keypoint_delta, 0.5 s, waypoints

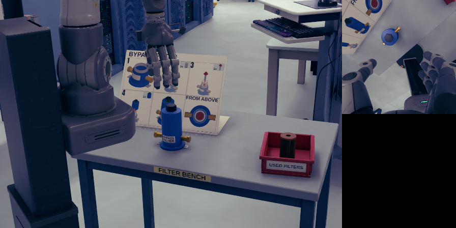R -58 485 1553, 1 100 -3, 36 -3 -93, 120, tips 0 -73 176, 30 71 178, 0 71 178, -30 70 178. Base. Camera 768, -1 37 93, 100 3 0

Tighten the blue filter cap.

done
